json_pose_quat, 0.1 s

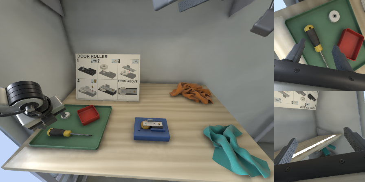R 403 -139 490, 69 63 -35, -67 74 0, 110. L 480 270 119, 42 23 -88, 62 -78 10, 64. Base. Head -9 34. Camera 127 -14 470, 81 -13 -57, -16 -99 0
{"right": {"position": [0.403, -0.139, 0.490], "rotation": [0.532, -0.296, 0.766, 0.206], "gripper": 0.110}, "left": {"position": [0.480, 0.270, 0.119], "rotation": [0.035, -0.910, -0.333, -0.243], "gripper": 0.064}, "base": [0.000, 0.000, 0.000], "head": [-0.164, 0.601]}

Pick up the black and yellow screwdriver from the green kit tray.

{"left": {"position": [0.484, 0.266, 0.112], "rotation": [0.086, -0.881, -0.371, -0.280]}, "head": [-0.161, 0.601]}
